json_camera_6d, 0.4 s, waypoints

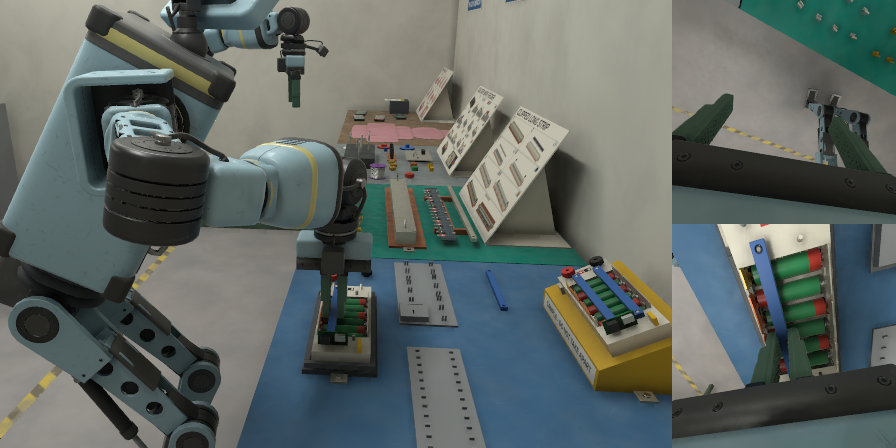R -3 132 887, -2 95 32, 100 4 -6, 11. L -116 -344 1577, -2 95 32, 16 32 -93, 110. Base. Camera 1257, 2 -95 -32
{"right": {"position": [-0.003, 0.132, 0.887], "rotation": [0.072, -0.317, 0.946, 0.997, 0.039, -0.063], "gripper": 0.011}, "left": {"position": [-0.116, -0.344, 1.577], "rotation": [0.987, -0.034, 0.158, 0.160, 0.322, -0.933], "gripper": 0.110}, "base": [0.000, 0.000, 0.000]}

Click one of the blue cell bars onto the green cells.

{"right": {"position": [-0.004, 0.142, 0.891], "rotation": [0.069, -0.313, 0.947, 0.998, 0.035, -0.061], "gripper": 0.000}, "left": {"position": [-0.116, -0.343, 1.577], "rotation": [0.987, -0.034, 0.158, 0.160, 0.322, -0.933], "gripper": 0.110}, "base": [0.000, 0.000, 0.000]}
